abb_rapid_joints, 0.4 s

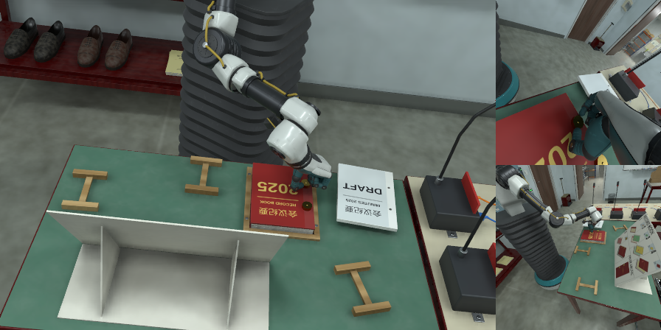R joints 16 38 71 72 -79 -75, 431 -417 24, -1 0 -100, 51 86 -1, 13, tips 16 28 106, 17 70 108, 6 44 71, -10 40 63, -21 40 56. Torso joints 430. Base. Camera 765 -1425 991, -34 67 -66, 84 53 11
MoveAbsJ [15.6,37.9,70.7,71.5,-79.1,-74.6], vmax, fine, tool0;
g_MoveTo 13.4;
Set_thumb [15.9,28.4,105.7];
Set_index [16.9,69.6,108.2];
Set_middle [6.3,43.9,71.0];
Set_ring [-10.1,39.9,62.7];
Set_little [-21.0,39.5,56.4];
Set_torso [429.9];
Set_base [0.0,0.0,0.0];

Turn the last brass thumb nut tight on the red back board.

MoveAbsJ [-1.1,39.3,89.9,55.1,-54.9,-26.4], vmax, fine, tool0;
g_MoveTo 10.1;
Set_thumb [16.9,29.1,105.6];
Set_index [17.2,67.6,107.8];
Set_middle [6.3,43.9,69.9];
Set_ring [-10.0,39.8,61.9];
Set_little [-20.2,39.5,55.2];
